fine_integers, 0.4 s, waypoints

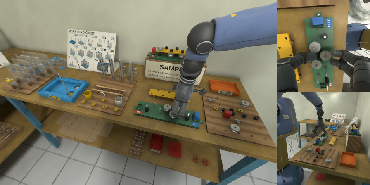R 587 -8 59, 0 0 -100, -100 3 0, 36, tips 0 -31 158, 15 27 160, -15 27 160. Camera 134 28 544, 69 27 -67, 36 -93 0
58651,-770,5868,-21898,22496,66,3602,0,-3116,15845,1517,2725,16003,-1517,2747,16050

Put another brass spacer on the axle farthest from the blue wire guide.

62735,-8848,7231,-14885,27682,186,3561,0,-3072,15854,1517,2762,15995,-1517,2742,16040
